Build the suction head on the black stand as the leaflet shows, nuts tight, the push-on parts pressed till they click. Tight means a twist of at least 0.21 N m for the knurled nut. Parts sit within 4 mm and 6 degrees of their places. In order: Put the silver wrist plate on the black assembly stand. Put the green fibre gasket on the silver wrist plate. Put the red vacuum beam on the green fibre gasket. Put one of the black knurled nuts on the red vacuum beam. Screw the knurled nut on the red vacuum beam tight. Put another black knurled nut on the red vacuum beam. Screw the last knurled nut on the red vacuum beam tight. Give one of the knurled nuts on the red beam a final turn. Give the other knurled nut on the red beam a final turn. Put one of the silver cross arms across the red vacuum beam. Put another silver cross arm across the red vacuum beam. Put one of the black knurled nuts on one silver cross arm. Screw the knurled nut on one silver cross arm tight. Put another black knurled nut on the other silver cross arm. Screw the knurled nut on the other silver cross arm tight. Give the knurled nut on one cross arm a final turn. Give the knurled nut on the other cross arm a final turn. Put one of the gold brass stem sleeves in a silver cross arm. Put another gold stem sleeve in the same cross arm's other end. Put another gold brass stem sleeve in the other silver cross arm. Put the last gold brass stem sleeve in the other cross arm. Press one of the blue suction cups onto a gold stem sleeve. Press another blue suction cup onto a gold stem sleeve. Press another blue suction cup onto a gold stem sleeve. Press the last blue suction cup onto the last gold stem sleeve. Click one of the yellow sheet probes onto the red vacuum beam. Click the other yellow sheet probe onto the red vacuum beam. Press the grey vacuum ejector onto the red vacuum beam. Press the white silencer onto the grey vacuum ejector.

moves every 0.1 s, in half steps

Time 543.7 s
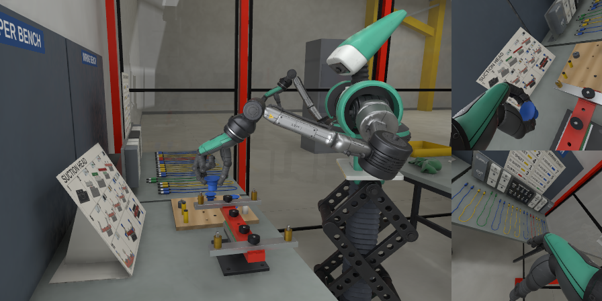C512 R561541704499600500402499519096t515488623i521606624m504606625r487607622l472604602e632560687 L491566462496600499595503470026t515474623i524432625m506434625r490458556l478459551e595544446

L512502391
L512508394499500502500
L512514394499500502500
L511524395
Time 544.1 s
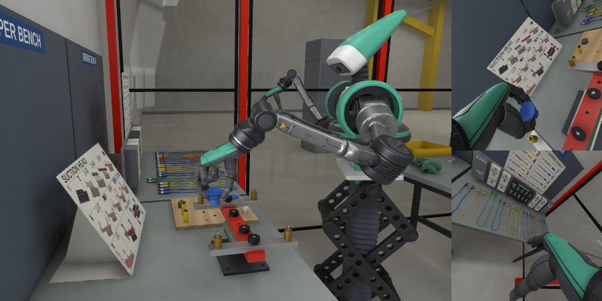C512 R561541704499600500402499519096t515488623i521606624m504606625r487607622l472604602e632560687 L494568439495600498595505469026t515474623i524432625m506434625r490458556l478459551e596547447

L511530405
L507534431497500500500
L504534457
L501522480
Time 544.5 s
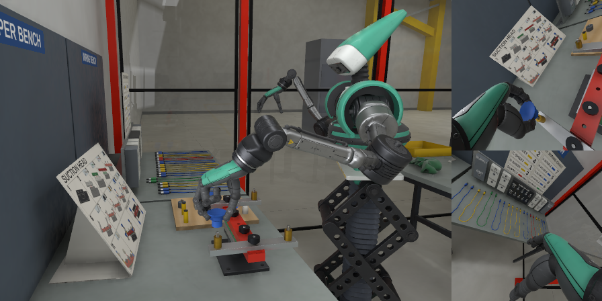C512 R561541704500600500402499519096t515488623i521606624m504606625r487607622l472604602e632560687 L495575426495600498595504469026t515474623i524432625m506434625r490458556l478459551e595547447

hold
hold
hold
hold
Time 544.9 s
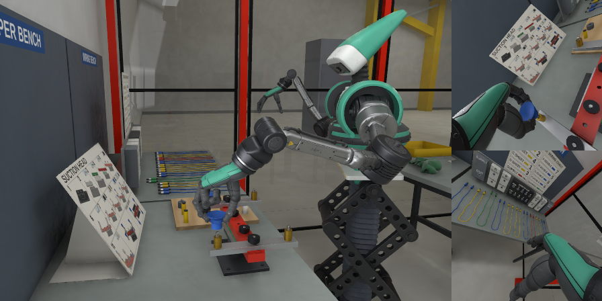C512 R561541704500600500402499519096t515488623i521606624m504606625r487607622l472604602e632560687 L495575426495600497595504469026t515474623i524433625m506434625r490458556l478459551e595547447

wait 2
L503500500
L503502500502500501500
L503504497
L503506497502500501500
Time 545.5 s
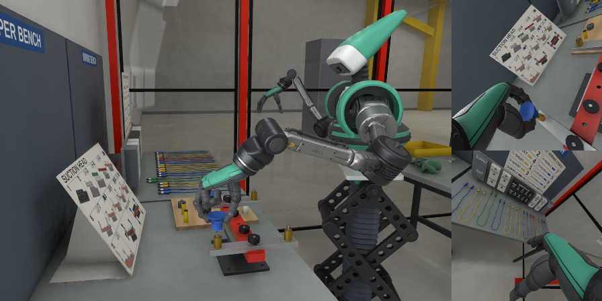C512 R561541704500600500402499519096t515488623i521606624m504606625r487607622l472604602e632560687 L495576425494600498595505469026t516474623i524433625m506434625r490458556l478459551e595548447

L504506498
L503506500
L500504500
L500504500
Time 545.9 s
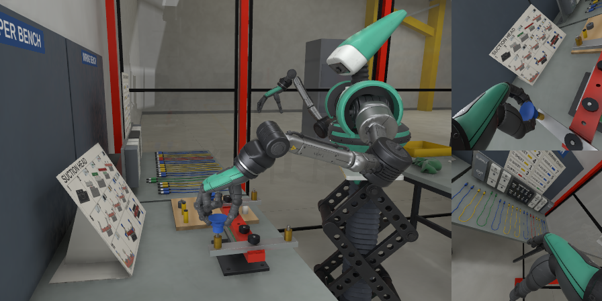C512 R561541704500600500402499519096t515488623i521606624m504606625r487607622l472604602e632560687 L496577425494600498595505469026t516474623i524433625m506434625r490458556l478459551e595549448

L500504500
L500506500
L500506500
L500506500
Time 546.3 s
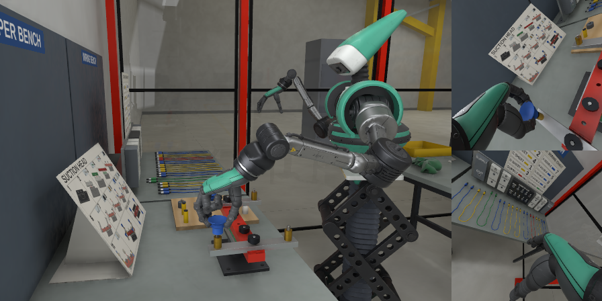C512 R561541704500600500402499519096t515488623i521606624m504606625r487607622l472604602e632560687 L496578425494600498595506469026t516474623i524433625m506434625r490458556l478459551e595549448

L500508500
L500512500
L501510498
L501508498
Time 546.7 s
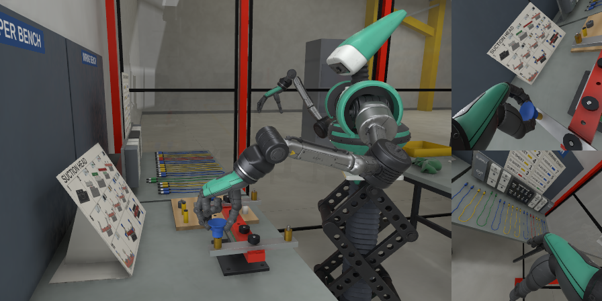C512 R561541704500600500402499519096t515488623i521606624m504606625r487607622l472604602e632560687 L495580425494600498595505469026t516474623i524433625m506434625r490458556l478459551e595550448

hold
L500504500t500483496i498511497m500508498r500499500
hold
hold
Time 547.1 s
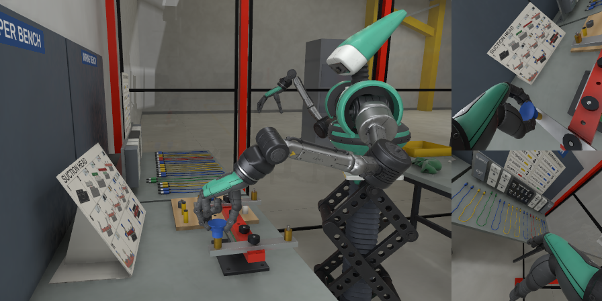C512 R561541704499600500402499519096t515488623i521606624m504606625r487607622l472604602e632560687 L495580425493600498595506469026t516474624i524433625m506434625r490457556l478458551e595550448

L501504498
Lt500491498i499505499m500504499
Lt500500499i500501500m500501500
Lt500501500i500499500m500499500
Lt500502500i500499500m500498500
Lt500502500i500498500m500497500
Lt500503500i500498500m500497500
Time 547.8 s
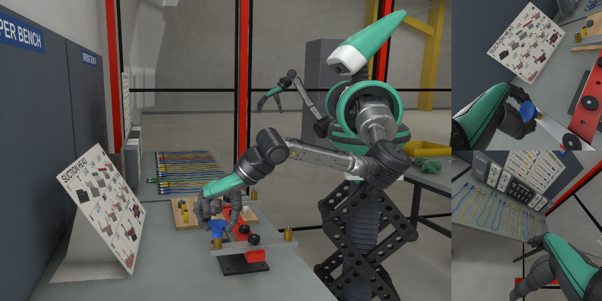C512 R561541704500600500402499519096t515488623i521606624m504606625r487607622l472604602e632560687 L496581425493600498595506469032t516477623i524430626m506431625r490457556l478458551e595550448

Lt500508500i499490499m500489500r500502503l500500502
Lt500509501i499488499m500486500r500501503l500501503
Lt500506501i500491500m500490500r500502506l501502506
Li500498500m500498500r500501505l500501503
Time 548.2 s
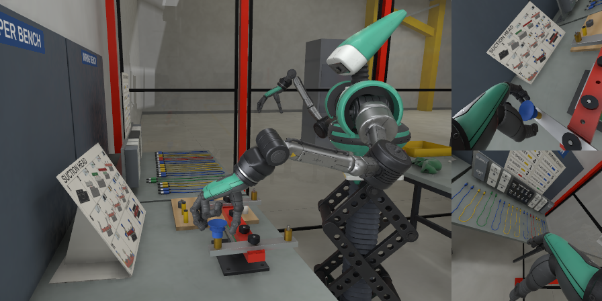C512 R561541704500600500402499519096t515488623i521606624m504606625r487607622l472604602e632560687 L496581425494600498595505469052t515485624i523419625m506418625r490459560l478460554e596550448

Lr500500504
Li500502500r500500502l500500502
Lr500500502
hold
Lr500500502l500500502
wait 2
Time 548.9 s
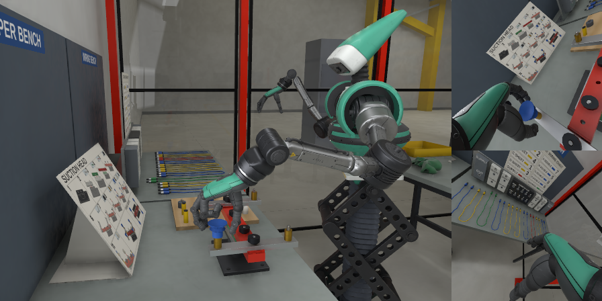C512 R561541704500600500402499519096t515488623i521606624m504606625r487607622l472604602e632560687 L496581425494600498595505469051t515486625i524420625m506420625r490459566l478460559e595550448

L500476500t500503500i500497500m500498500l501501501
L501454506
L505442532i500498500
L508448563e517500496
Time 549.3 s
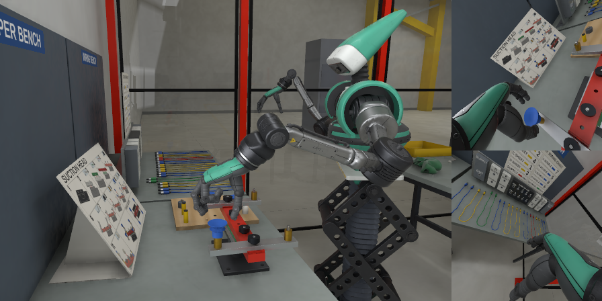C512 R561541704500600500402499519096t515488623i521606624m504606625r487607622l472604602e632560687 L496573428493600498595506469055t515488625i524418625m506418625r490459566l479461560e596548447

L509464590501500498500
L509482603
L509496606503500497500
L511502607
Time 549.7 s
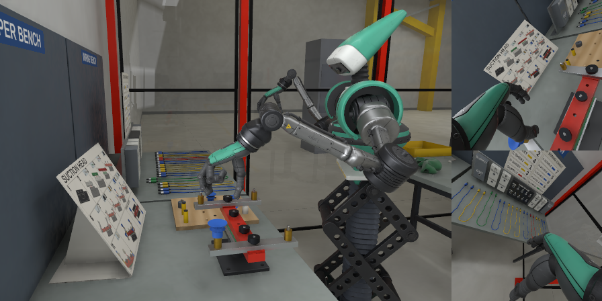C512 R561541704500600500402500519096t515488623i521606624m504606625r487607622l472604602e632560687 L498568451495600498595504470056t515488625i524418625m506418625r490459566l479461560e599552448

L509508609
L509512609501500498500
L509514606e503500500
L509516606503500497500
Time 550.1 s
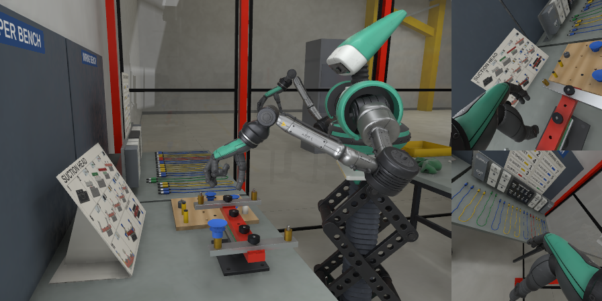C512 R561541704500600500402499519096t515488623i521606624m504606625r487607622l472604602e632560687 L501571474496600498595503470056t515489625i524418625m506418625r490459566l479461560e601555449

L509522606
L510524604501500498500
L509528603
L509530603501502498500
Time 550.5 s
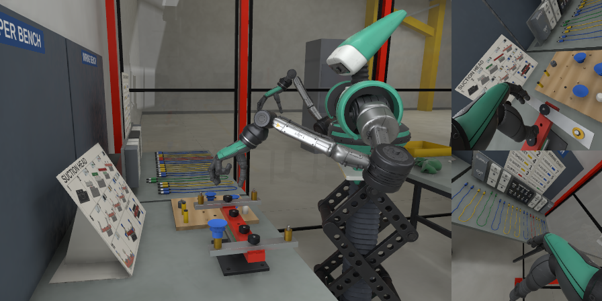C512 R561541704500600500402499519096t515488623i521606624m504606625r487607622l472604602e632560687 L503577496498600499595502470056t515489625i524418625m506418625r490459566l479461560e598553448

L508536600
L508540597501500498500
L508548594e461532525
L506556590504500498500
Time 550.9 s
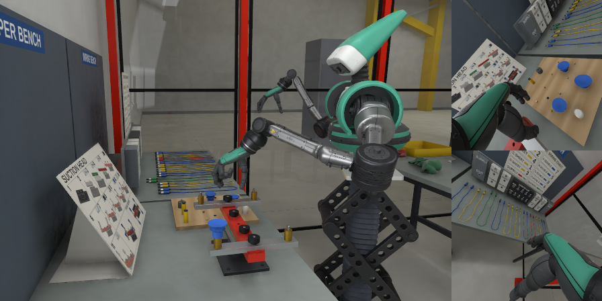C512 R561541704500600500402499519096t515488623i521606624m504606625r487607622l472604602e632560687 L505586516499600499595501469056t515489625i524418625m506418625r490459566l479461560e591553451

L505568582
L505572566
L504566542500500500500
L503552521
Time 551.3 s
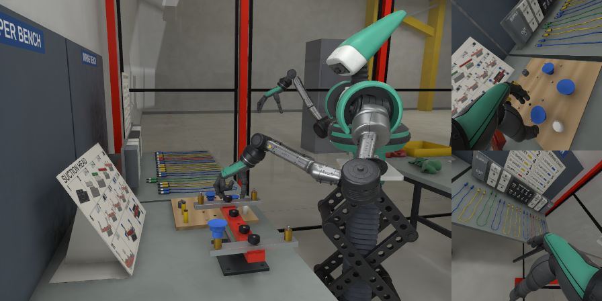C512 R561541704500600500402499519096t515488623i521606624m504606625r487607622l472604602e631560687 L506600528500600500595500469056t515489625i524418625m506418625r490459566l479461560e587565459

L502530507
hold
hold
hold
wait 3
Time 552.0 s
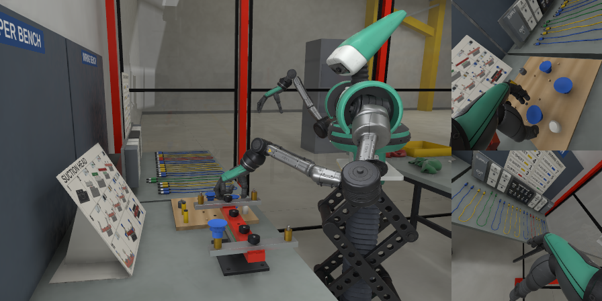C512 R561541704500600500402499519096t515488623i521606624m504606625r487607622l472604602e631560687 L506602529500600500595500469056t515489625i524418625m506418625r490459566l479461560e588566460

L498516499
L498530499
L498538499
L500532500
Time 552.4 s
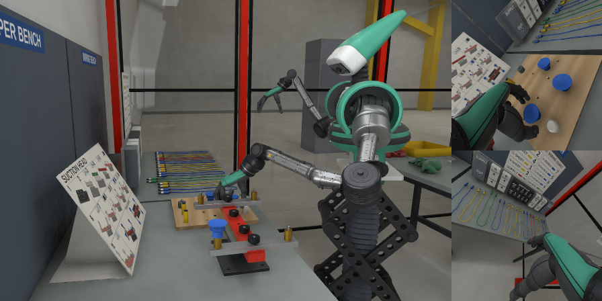C512 R561541704500600500402499519096t515488623i521606624m504606625r487607622l472604602e631560687 L506606529500600500595500469056t515489625i524418625m506418625r490459566l479461560e589567460

L501520498
hold
L500500500
hold
Lt500497500i500503500m500502500
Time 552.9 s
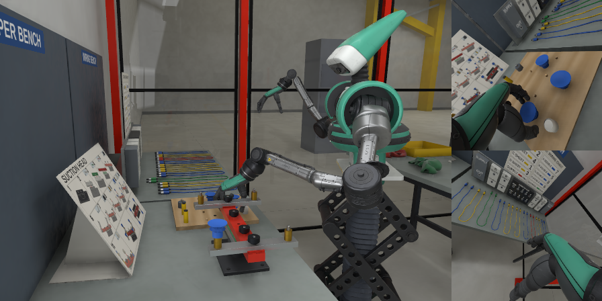C512 R561541704500600500402499519096t515488623i521606624m504606625r487607622l472604602e631560687 L506610528500600500595500469056t515488625i524418625m506418625r490459566l479461560e589568460

L502500501t500491500i500508500m500508500
Lt500488500i500512500m500512500
Lt500489500i500512500m500512500
L500500500t499500500i500501500m500501500
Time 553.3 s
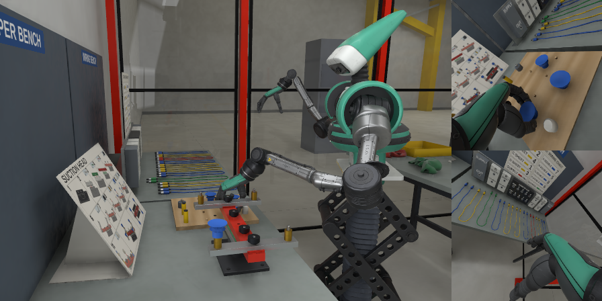C512 R561541704500600500402499519096t515488623i521606624m504606625r487607622l472604602e631560687 L506610529500600500595500469031t515477625i524431625m506431625r490459566l479461560e589568460

Lt500494499i500502500m500502500r500500499l500499499
Lt501487497i499506499m500506499r500500497l500500497
Lt502480495i499510498m500510497l501500497
Li499510498r500500497l501500497
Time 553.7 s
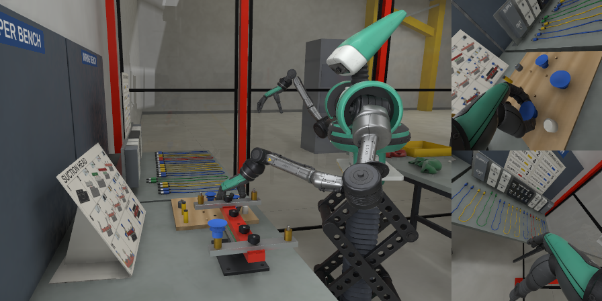C512 R561541704500600500402499519096t515488623i521606624m504606625r487607622l472604602e631560687 L506610529500600500595500469027t515474624i524431625m506432625r490459564l479461557e589568460

Lt501482495i499511497m500509497r500500497l501499497
Lr500500497
Lt501482495r500500497l500500498
Lr500500497l500500498
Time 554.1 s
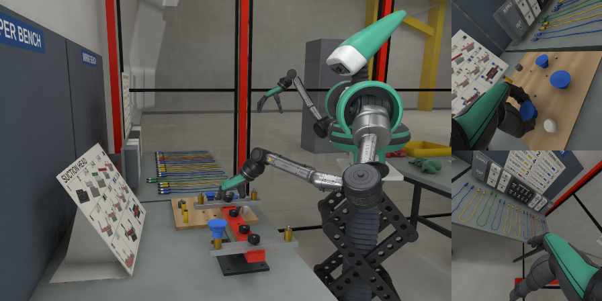C512 R561541704500600500402499519096t515488623i521606624m504606625r487607622l472604602e631560687 L506610529500600500595500469027t515474624i524432625m506432625r490460560l479460554e589568460

hold
Lr500499497l500499498
hold
hold
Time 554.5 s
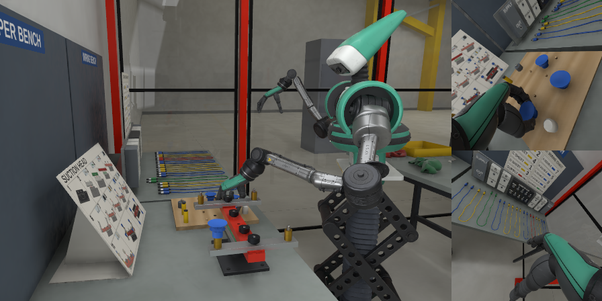C512 R561541704500600500402499519096t515488623i521606624m504606625r487607622l472604602e631560687 L506610529500600500595500469027t515474624i524432625m506432625r491459557l479459552e589568460

L501478498t502482495r499499499l500499499
L503452497
L503424490
L508406478499500502500
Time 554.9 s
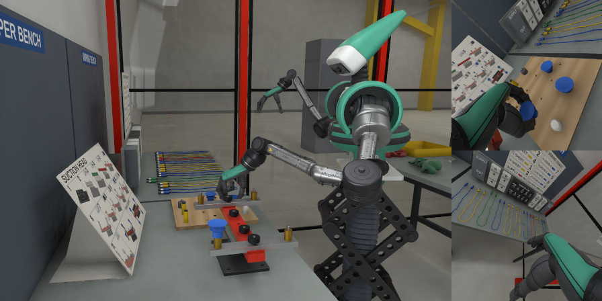C512 R561541704500600500402499519096t515488623i521606624m504606625r487607622l472604602e631560687 L507599527499600500595501469027t515474624i524432625m506432625r490458556l478458551e588565459

L513402462
L518408447
L523418434
L527426426499502502500e550440461
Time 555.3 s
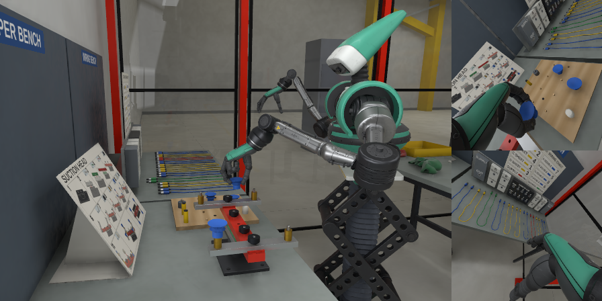C512 R561541704500600500402499519096t515488623i521606624m504606625r487607622l472604602e631560687 L511580515498600500595501469027t515474624i524432625m506432625r490458556l478458551e592552450

L529438420e562496484
L531448412
L533458403
L534466399497500500500
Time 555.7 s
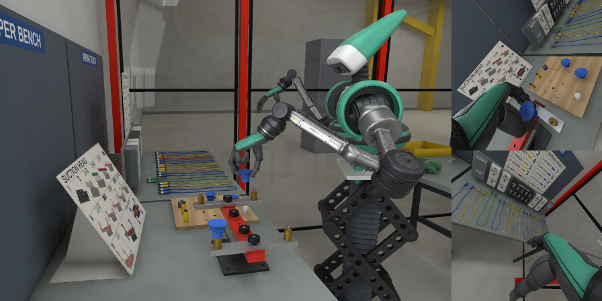C512 R561541704499600500402499519096t515488623i521606624m504606625r487607622l472604602e632560687 L516570499497600500595503469027t515474624i524432625m506432625r490458556l478458551e605557449

L534476396
L535482394
L535488394497498500500t503481495r500499499
L537492396
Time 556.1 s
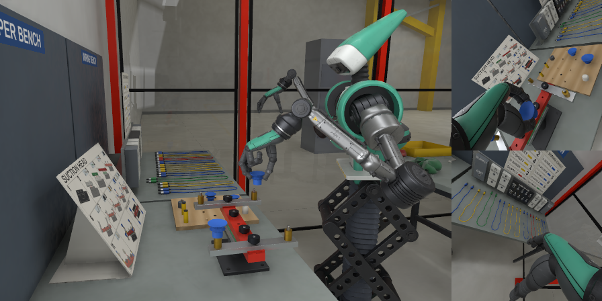C512 R561541704500600500402499519096t515488623i521606624m504606625r487607622l472604602e632560687 L524566475495600498595504469027t515474624i524432625m506432625r490458556l478458551e615565454

L538498394
L536504393500500500500
L535512394
L534516396499500502500
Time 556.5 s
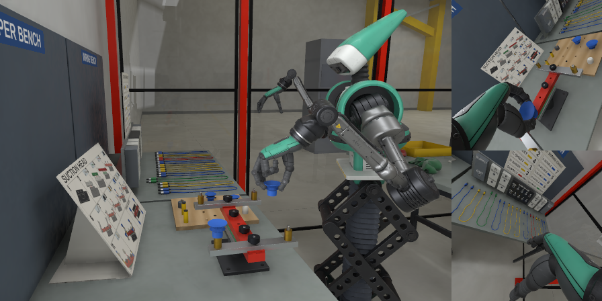C512 R561541704499600500402499519096t515488623i521606624m504606625r487607622l472604602e632560687 L531567453495600499595505469027t515474624i524432625m506432625r490457556l478458551e620569457

L533522400e522502502
L532530407
L525534432
L514532457
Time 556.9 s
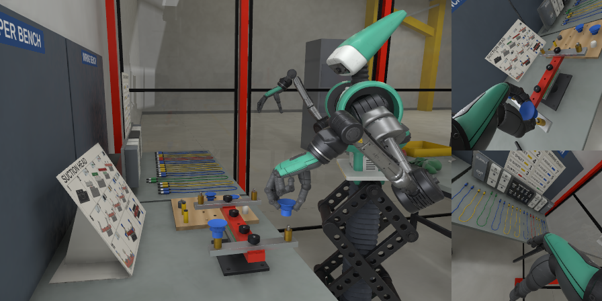C512 R561541704499600500402499519096t515488623i521606624m504606625r487607622l472604602e631560687 L536573436494600498595505469027t515474624i524432625m506432625r490457556l478458551e624570458

L505522481
hold
hold
L500500500
hold
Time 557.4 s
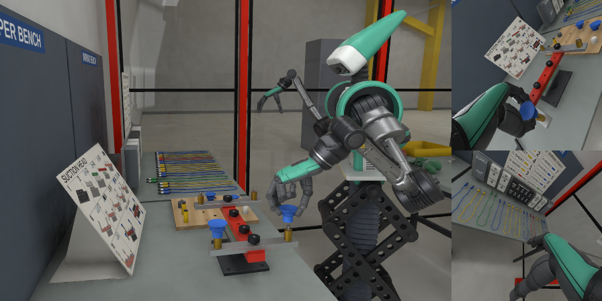C512 R561541704500600500402499519096t515488623i521606624m504606625r487607622l472604602e631560687 L537575435494600498595505469027t515474624i524432625m506432625r490457556l478458551e624570458

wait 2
L500500500
L501504498
L503506497
L503508497
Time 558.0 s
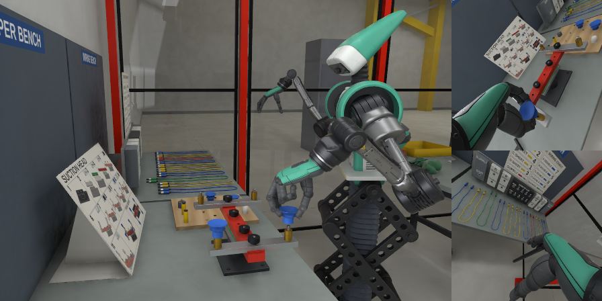C512 R561541704500600500402499519096t515488623i521606624m504606625r487607622l472604602e631560687 L537576434494600498595505469027t515474624i524432625m506432625r490457556l478458551e625571458

L501506498502500501500
L500506500
L500504500
L500504500
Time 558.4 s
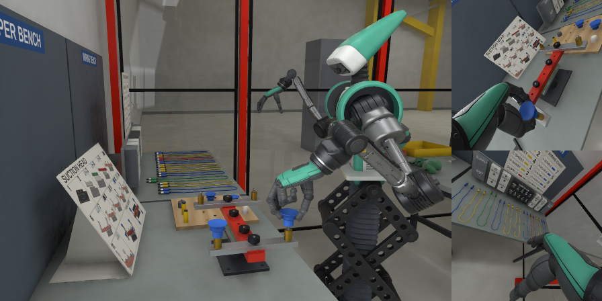C512 R561541704500600500402499519096t515488623i521606624m504606625r487607622l472604602e631560687 L537577434494600499595506469027t515474624i524432625m506432625r490457556l478458551e625571459

L500506500
L500506500
L500506500
L500508500
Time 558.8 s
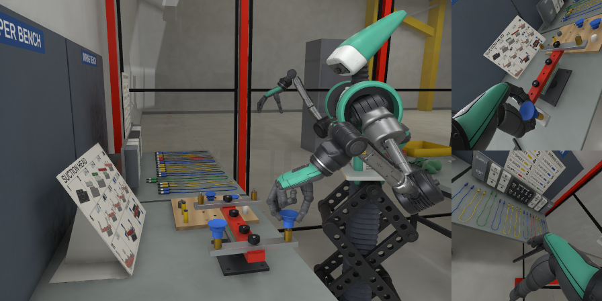C512 R561541704499600500402499519096t515488623i521606624m504606625r487607622l472604602e631560687 L537578434494600499595506469027t516474624i524432625m506432625r490457556l478458551e625572459

L500508500
L500506500
L500506500
L500506500
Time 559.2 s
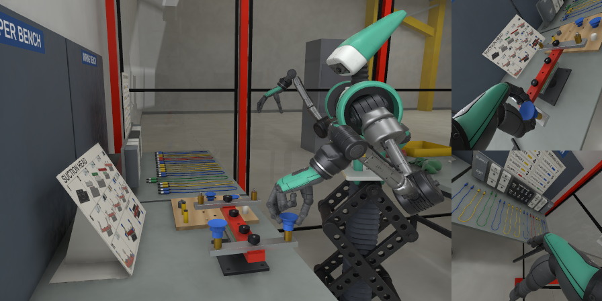C512 R561541704500600500402499519096t515488623i521606624m504606625r487607622l472604602e631560687 L537580434494600499595506469027t516474624i524432625m506432625r490457556l478458551e626572460

L500506500
hold
hold
hold
L498500499
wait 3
L500500500
hold
hold
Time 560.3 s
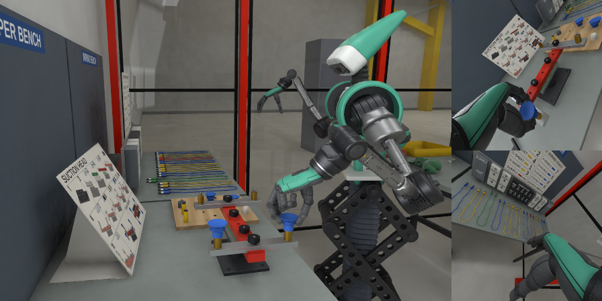C512 R561541704499600500402499519096t515488623i521606624m504606625r487607622l472604602e631560687 L537580434494600499595505469028t516475624i524431625m506432625r490457556l478458551e626572460

hold
Lt501487497i499507499m500506498
Lt500496499i500502499m500502499
Lt500501500i500499500m500499500
Lt500501500i500499500m500499500
Lt500502500i500498500m500498500
Lt500502500i500498500m500497500
Lt500506500i500494500m500493500r500501502l500501501
Lt500509500i500491500m500490500r500501504l500501504
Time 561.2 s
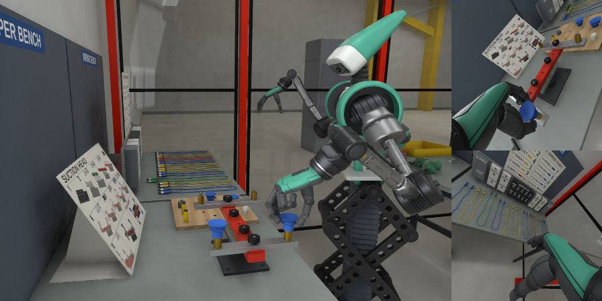C512 R561541704500600500402499519096t515488623i521606624m504606625r487607622l472604602e631560687 L537580434494600499595505469039t516480624i524426625m506426625r490458557l478459551e626572460

Li499493500l500501503
Lr500501506l501501505
Lr500500504l500500503
Lr500500503l500500503
